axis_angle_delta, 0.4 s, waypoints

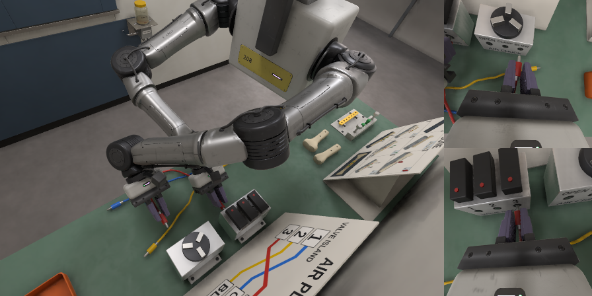R 455 171 54, 12 78 -62, 99 -16 0, 13. L 608 101 104, 13 78 -61, 99 -17 0, 13. Base. Camera 722 325 714, -50 -34 -80, -67 73 11

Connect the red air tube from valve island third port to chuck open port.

right position: 0.1 0.6 0.1; rotation: 0.65 -0.76 0.02 0.1; gripper: 0.0
left position: 0.0 0.0 0.0; gripper: 0.0
base: 0.0 0.0 0.0
